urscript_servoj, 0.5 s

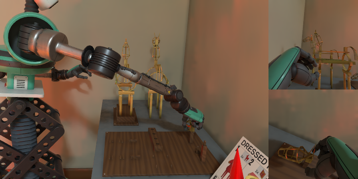R joints 82 45 -106 53 80 -20 47, 692 -372 82, 17 25 -95, 93 -35 7, 29, tips 15 16 124, 15 78 125, 6 44 74, -9 40 66, -22 39 59. L joints -45 15 24 129 144 -40 -78, 336 238 221, 60 -73 -33, -65 -20 -74, 13, tips 15 -33 124, 21 -61 125, 4 -61 125, -12 -62 122, -28 -63 109. Torso joints 253. Base. Camera 42 -1172 524, 39 88 -26, 92 -39 4
servoj([1.4339, 0.7817, -1.8441, 0.9201, 1.4033, -0.3536, 0.8290]) # right
rq_move(178) # right
set_thumb([0.015, 0.016, 0.124]) # right
set_index([0.015, 0.078, 0.125]) # right
set_middle([0.006, 0.044, 0.074]) # right
set_ring([-0.009, 0.040, 0.066]) # right
set_little([-0.022, 0.039, 0.059]) # right
servoj([-0.7801, 0.2647, 0.4144, 2.2433, 2.5102, -0.7011, -1.3664]) # left
rq_move(220) # left
set_thumb([0.015, -0.033, 0.124]) # left
set_index([0.021, -0.061, 0.125]) # left
set_middle([0.004, -0.061, 0.125]) # left
set_ring([-0.012, -0.062, 0.122]) # left
set_little([-0.028, -0.063, 0.109]) # left
set_torso([0.253])
set_base([0.000, 0.000, 0.0000])

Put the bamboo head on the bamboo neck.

servoj([1.4336, 0.7761, -1.8411, 0.9126, 1.4080, -0.3559, 0.8227]) # right
rq_move(177) # right
set_thumb([0.015, 0.017, 0.124]) # right
set_little([-0.021, 0.039, 0.059]) # right
rq_move(219) # left
set_thumb([0.015, -0.032, 0.124]) # left
set_middle([0.004, -0.061, 0.124]) # left
set_ring([-0.012, -0.061, 0.122]) # left
set_base([0.000, 0.000, 0.0001])
